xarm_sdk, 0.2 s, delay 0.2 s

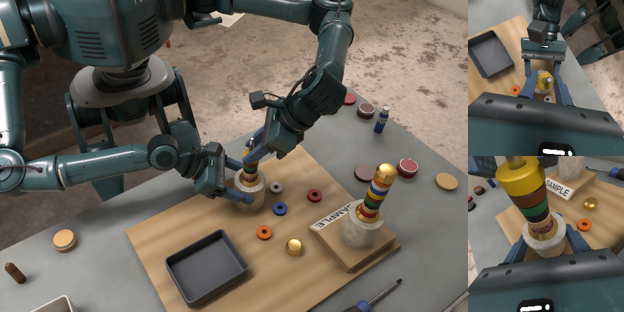R 448 167 70, 34 78 -53, 92 -40 1, 71. L 450 171 184, -31 -47 -82, -84 55 1, 33. Base. Camera 932 -81 784, -60 27 -75, 40 92 0
right.set_servo_cartesian([448.0, 167.5, 69.7, 179.1, -57.8, 67.3])
right.set_gripper_position(552)
left.set_servo_cartesian([449.8, 171.2, 183.9, 179.6, -34.5, -122.9])
left.set_gripper_position(255)
base.move(0.0, 0.0, 0.0)

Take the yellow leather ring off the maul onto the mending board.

right.set_servo_cartesian([448.0, 167.5, 69.7, 178.9, -57.9, 67.4])
right.set_gripper_position(476)
left.set_servo_cartesian([449.8, 171.2, 197.9, 179.7, -34.5, -122.9])
left.set_gripper_position(5)
